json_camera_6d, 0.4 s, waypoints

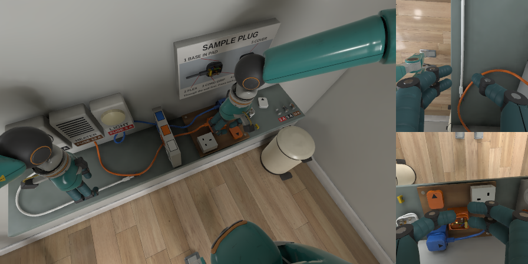R 91 -11 608, -9 49 87, -91 30 -27, 15, tips 0 -17 129, 12 15 131, -12 15 131. L -300 139 528, -5 48 87, -40 -81 43, 30, tips 0 24 146, 12 -23 147, -12 -23 147. Base. Camera 633, 5 -48 -88
{"right": {"position": [0.091, -0.011, 0.608], "rotation": [0.394, 0.818, -0.419, -0.915, 0.303, -0.268], "gripper": 0.015, "thumb": [0.000, -0.017, 0.129], "index": [0.012, 0.015, 0.131], "middle": [-0.012, 0.015, 0.131]}, "left": {"position": [-0.300, 0.139, 0.528], "rotation": [-0.913, 0.333, -0.234, -0.405, -0.809, 0.427], "gripper": 0.030, "thumb": [0.000, 0.024, 0.146], "index": [0.012, -0.023, 0.147], "middle": [-0.012, -0.023, 0.147]}, "base": [0.000, 0.000, 0.000]}

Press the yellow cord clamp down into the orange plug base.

{"right": {"position": [0.091, -0.012, 0.607], "rotation": [0.393, 0.818, -0.420, -0.915, 0.303, -0.268], "gripper": 0.065, "thumb": [0.000, -0.050, 0.147], "index": [0.012, 0.048, 0.148], "middle": [-0.012, 0.048, 0.148]}, "left": {"position": [-0.300, 0.139, 0.527], "rotation": [-0.913, 0.333, -0.234, -0.405, -0.809, 0.425], "gripper": 0.029, "thumb": [0.000, 0.024, 0.146], "index": [0.012, -0.022, 0.147], "middle": [-0.012, -0.023, 0.147]}, "base": [0.000, 0.000, 0.000]}
